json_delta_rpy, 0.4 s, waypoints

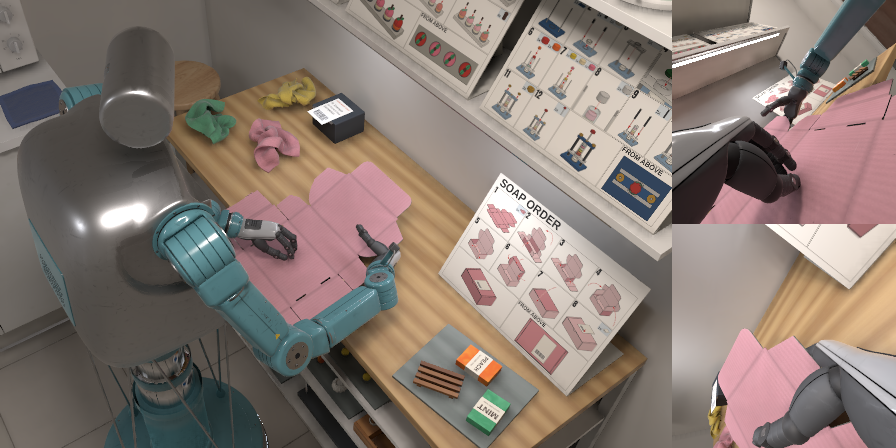R 547 -104 894, 15 99 6, 76 -7 -65, 70, tips 15 4 125, 21 89 125, 4 89 125. L 370 6 825, 43 -39 -82, -65 50 -57, 5, tips 16 -37 124, 21 -57 126, 4 -57 125. Base. Camera -255 -1020 2170, 42 56 -72, 81 -58 2

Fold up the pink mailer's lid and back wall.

{"right": {"position": {"x": -30.2, "y": -3.6, "z": 19.6}, "rotation": {"roll": -1.7, "pitch": -5.8, "yaw": 9.6}, "grip": 0.74, "thumb": {"thumb_x": 0.1, "thumb_y": -0.1, "thumb_z": 0.0}, "index": {"index_x": 1.1, "index_y": 0.3, "index_z": 0.0}, "middle": {"middle_x": 0.0, "middle_y": 0.7, "middle_z": 0.0}}, "left": {"position": {"x": -3.8, "y": 6.2, "z": -23.3}, "rotation": {"roll": 2.4, "pitch": 2.0, "yaw": 0.1}, "grip": 0.29, "thumb": {"thumb_x": -2.9, "thumb_y": 23.6, "thumb_z": 2.8}, "index": {"index_x": 0.0, "index_y": 0.2, "index_z": -0.1}, "middle": {"middle_x": 0.0, "middle_y": 0.1, "middle_z": 0.0}}, "base": {"forward": 0.1, "left": 0.0, "turn_left": 0.0}}
